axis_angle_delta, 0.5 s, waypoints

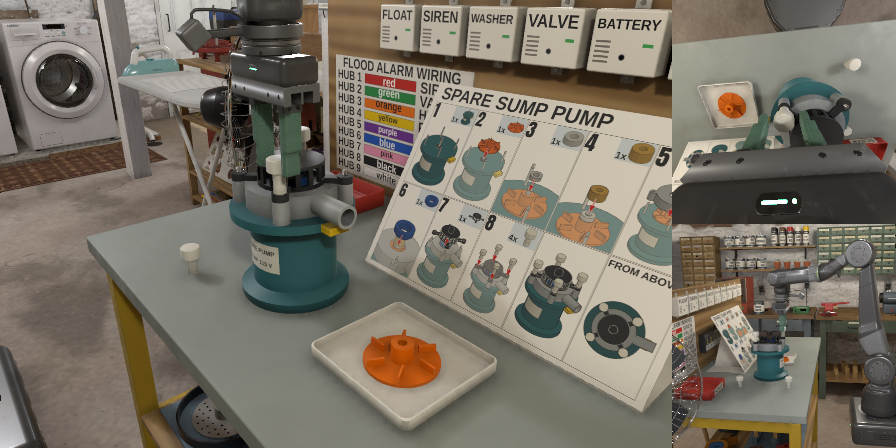R 473 -181 213, 0 0 -100, 0 100 0, 44. Base. Camera 156 -691 396, 57 72 -41, 78 -62 -1

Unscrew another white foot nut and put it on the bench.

position: 0.0 0.0 0.0; rotation: -0.11 -0.13 0.99 0.3; gripper: 0.0
base: 0.0 0.0 0.0
